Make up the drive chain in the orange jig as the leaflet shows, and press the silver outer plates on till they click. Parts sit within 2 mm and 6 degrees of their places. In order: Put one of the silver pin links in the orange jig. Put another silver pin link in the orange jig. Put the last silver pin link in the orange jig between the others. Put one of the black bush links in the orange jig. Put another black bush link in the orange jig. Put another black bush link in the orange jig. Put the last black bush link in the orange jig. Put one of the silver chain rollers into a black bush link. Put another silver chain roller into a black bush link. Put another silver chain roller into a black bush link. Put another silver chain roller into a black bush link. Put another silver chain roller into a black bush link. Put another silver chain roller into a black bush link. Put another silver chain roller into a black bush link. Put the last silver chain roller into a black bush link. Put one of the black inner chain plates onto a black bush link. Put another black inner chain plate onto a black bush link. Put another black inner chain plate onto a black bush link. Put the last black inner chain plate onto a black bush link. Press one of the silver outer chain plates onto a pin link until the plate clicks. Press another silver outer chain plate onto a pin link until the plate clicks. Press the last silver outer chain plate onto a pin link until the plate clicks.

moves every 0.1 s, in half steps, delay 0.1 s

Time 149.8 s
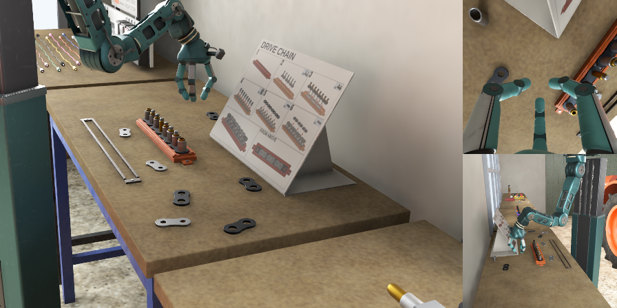C521 R480616674504599484410497457037t500473652i523513652m477513652e425576623

R595516532503508496500
R596518521510510497500
R597518505515510499500
R592518491519510502500
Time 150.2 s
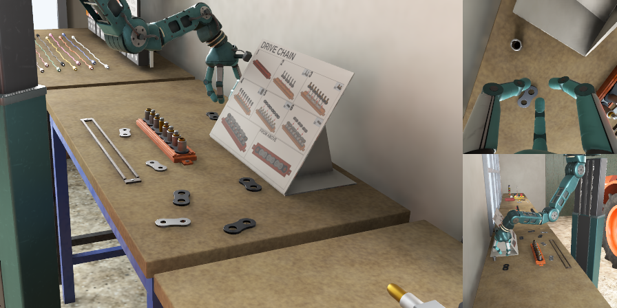C521 R501620681505599484407499463037t500473652i523513652m477513652e439566633

R579518482521508505500
R562518480519506506500
R539520485513504503500
R516522492507502501500
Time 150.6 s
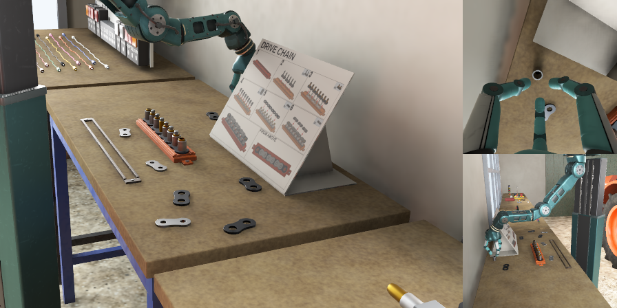C521 R518623678500600497405499469037t500473652i523513652m477513652e451559632

R504514498
hold
R500500500
hold
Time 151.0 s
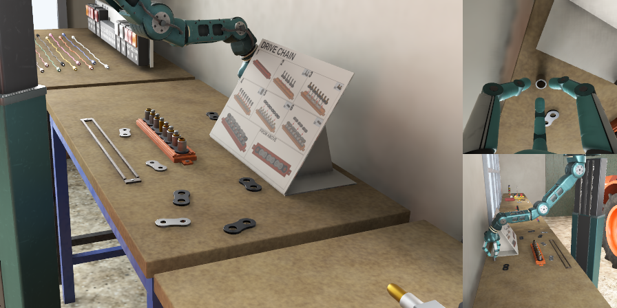C521 R520626677500600500405500470037t500473652i523513652m477513652e453558631

R499502498t500503500i498499500m502499500
R499514498t500505500i496498500m504498500
R499524498
R499524498t500505500i496498500m504498500
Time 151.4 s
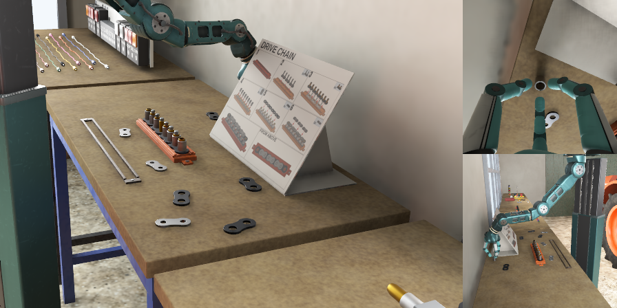C521 R520629677500600500405500470031t500477652i521512652m479512652e453558631

R499518498t500505500i496498500m504498500
R500510500t500505500i496498500m504498500
R500504500t500505500i496498500m504498500
Rt500505500i496497500m504498500
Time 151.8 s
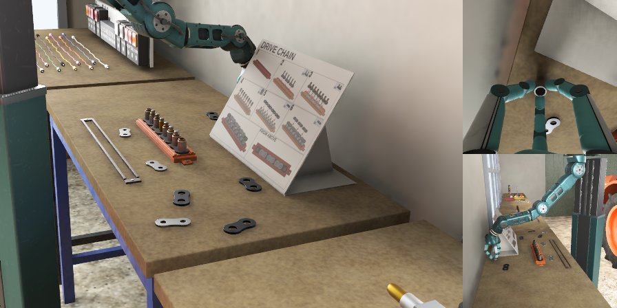C521 R520632677500600500405500470021t500482652i517510653m483510652e453557632

Rt500499500i500500499m504498500
R498500501500502500500t500504498i494496497m506497497
Rt500510495i487493493m511494493
hold
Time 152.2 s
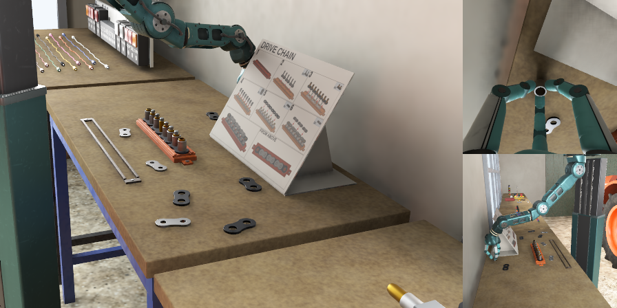C521 R520632677500600500404500471019t500483653i516509652m485509652e453557632

hold
R500490500m510494495
R500480500
R500468500
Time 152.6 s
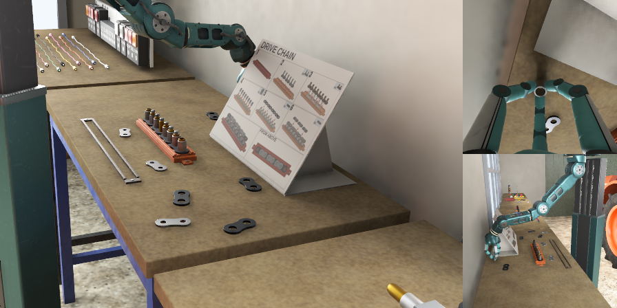C521 R520630677500600500404500471017t500484652i515509652m485508651e453557632

R500460500
R500472500
hold
hold
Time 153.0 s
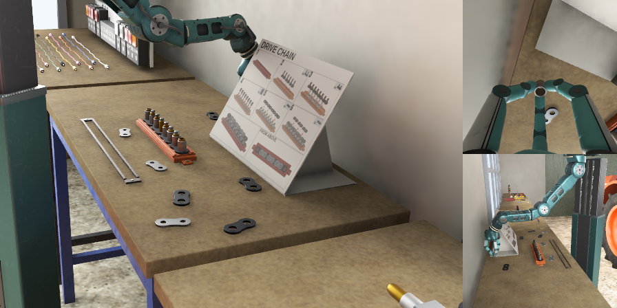C521 R520624677500600500404500471017t500484652i515509652m485508652e452559631

hold
R487492509500498500500
R472486519499498503500
R454484528499498503500
R439482534499496503500
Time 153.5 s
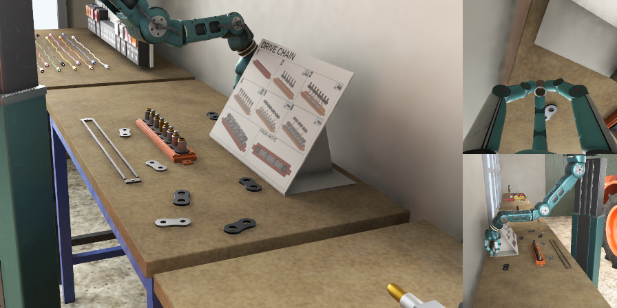C521 R517623679499600500405499470017t500484652i515509652m485508652e450560631

R421482529499496503500
R412478520499496503500
R410478494498494501500t500510495i488492493
R411480467497492499500t500511495i486491493m512493494
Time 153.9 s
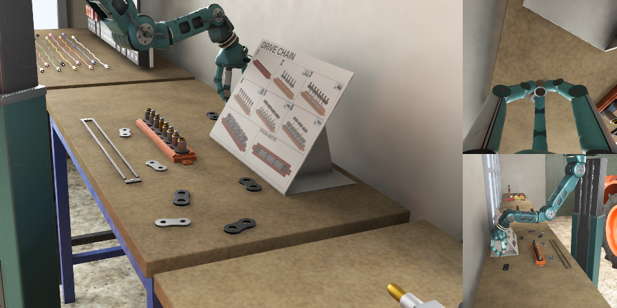C521 R501619685498600499406498467017t500484652i515509652m485508652e440566631

R423482441499494498500t500512494i485490492m514492493
R437484424498494496500t500513494i484490491m514492492
R446488415498496496500i484490491
R448492412498496496500i484490491
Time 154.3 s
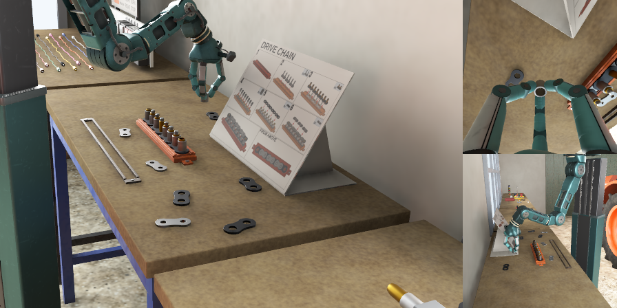C521 R484615674501600499407500463017t500484652i515509652m486508652e427577620

R448492412499496498500
R447494413499496498500
R443496419
R440498425499498503500
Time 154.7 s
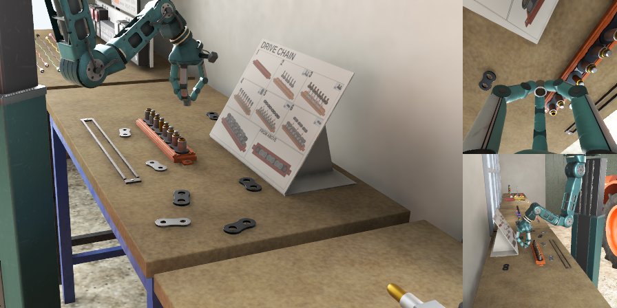C521 R472613655503600499408503460017t500484652i515509652m486508652e414583604

R445502440
R453508457500498504500
R469516475t500511495i487491493m512493494
R486522489t500509496i489492494m509494496
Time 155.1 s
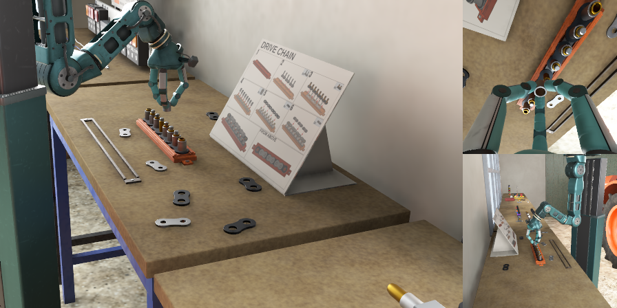C521 R460613641502600499409501459017t500484652i515509652m486508652e402584591

R495516498i489492494
Ri489492494
Ri489492494m510494495
Ri489492494
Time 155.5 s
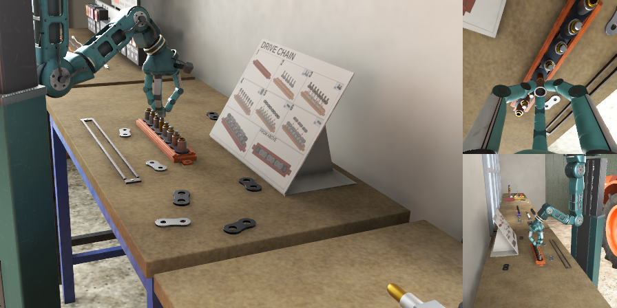C521 R458616640501600499409501458017t500484652i515509652m485509652e400584588

Ri489492494
R502502499i489492494
R502504499i489492494
R502508499i489492494
R500512500i489492494
R500514500i489492494
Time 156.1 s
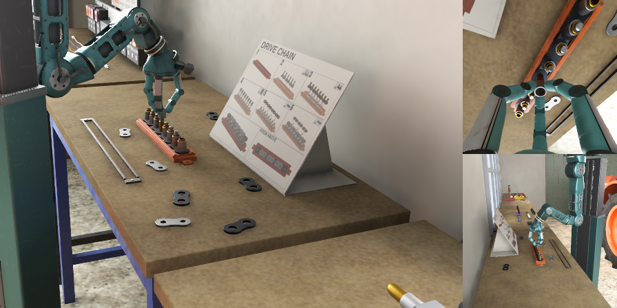C521 R458617640501600499409501458017t500484652i515509652m485509652e400584588

R500516500i489492494
R499520498i489492494
R500526500i489492494
R500528500i489492494
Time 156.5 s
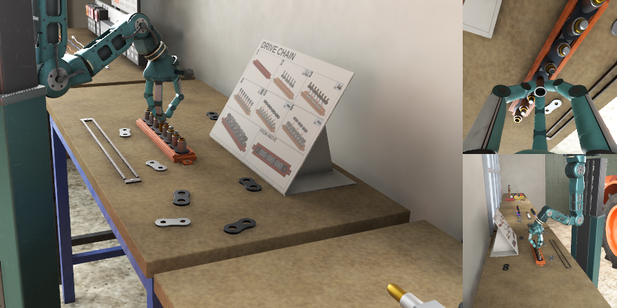C521 R458621639501600499409501458017t500484652i515509652m485509652e399584587

R500524500i489492494
R500516500i489492494
R500510500i489492494
Ri489492494
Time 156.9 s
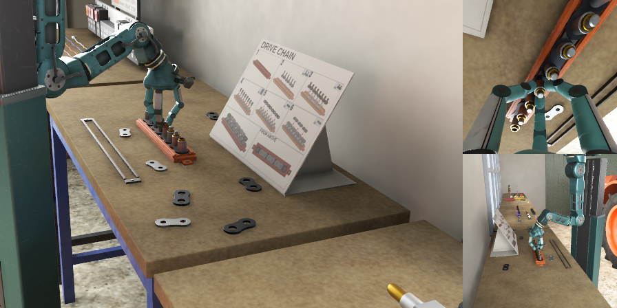C521 R458626639501600499409501458017t500484652i515509652m485509652e398584586

Ri489492494
Ri489492494
Ri490492494
Rt500507497i492494496m508495496
Rt500502499i497498499m503498499
R500498500t500499500i501500500m499500500
Rt500499500m499501500
R500496500t500498500i501501500m498501500
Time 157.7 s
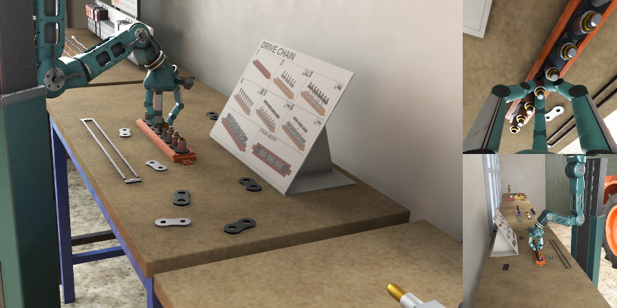C521 R458626639501600499409501458019t500483653i516509653m485509652e398584586

R500488500t500498500i502501500m498501500
R500478500t500494500i505503500m495503500
R500466500t500492500i506503500m494503500
R500458500
